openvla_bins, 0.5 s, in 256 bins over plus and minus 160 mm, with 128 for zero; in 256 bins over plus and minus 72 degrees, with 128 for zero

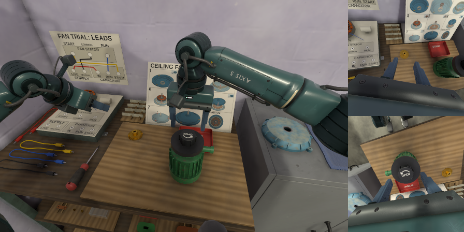R 40 23 483, 0 77 64, -98 -12 14, 75. L -239 -34 536, 32 20 93, 88 31 -37, 42. Base. Head 12 40. Camera 578, 0 -77 -64

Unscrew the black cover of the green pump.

129 134 135 128 144 141 173 128 128 128 128 128 128 97 128 128 128 128 128
